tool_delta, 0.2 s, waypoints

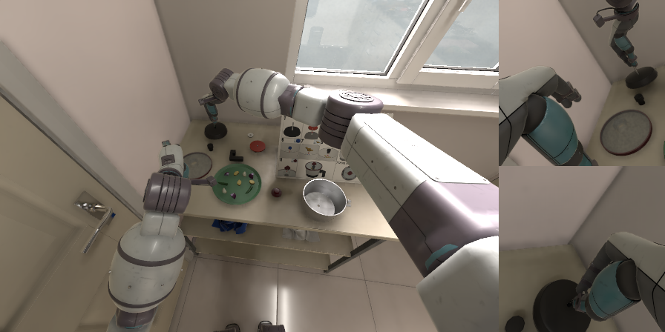R -174 562 746, 0 100 2, -56 -1 83, 0, tips 21 49 153, 24 71 154, 8 55 79. L -236 504 399, -17 91 39, 36 42 -83, 119, tips 21 14 152, 30 -130 154, 6 -130 154. Base. Camera 1512, 0 78 63, 100 0 0

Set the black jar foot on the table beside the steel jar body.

R491442472501501495500t502513495i502488496m500500499 L500500499500500500500t500500500i500500500m500500500 B500500500
